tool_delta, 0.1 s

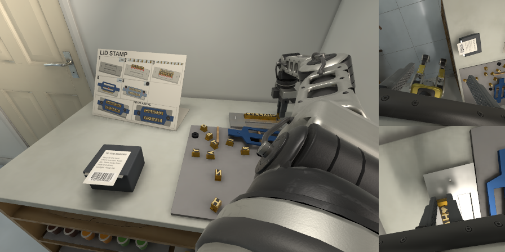R 390 369 620, 15 99 -2, -13 0 -99, 21. L -271 3 155, 0 100 0, 58 0 82, 110. Base. Head -55 35. Camera 1279, 0 58 82, 100 0 0

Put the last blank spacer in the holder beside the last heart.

R499500505500500500491 L500500500 B500500500
